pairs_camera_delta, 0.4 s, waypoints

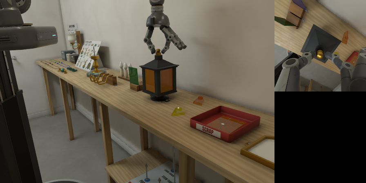R 106 -212 1090, 6 96 29, 87 9 -48, 31, tips 0 -28 176, 30 123 158, 0 26 178, -30 125 157. Base. Camera 382, -6 -96 -29

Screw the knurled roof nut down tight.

position x=+0 y=-1 z=+1 rotation rx=-3.3 ry=-52.0 rz=-15.9 grip=-1 thumb thumb_x=+0 thumb_y=+1 thumb_z=+0 index index_x=+0 index_y=+2 index_z=-2 middle middle_x=+0 middle_y=+0 middle_z=+0 ring ring_x=+0 ring_y=+0 ring_z=+0
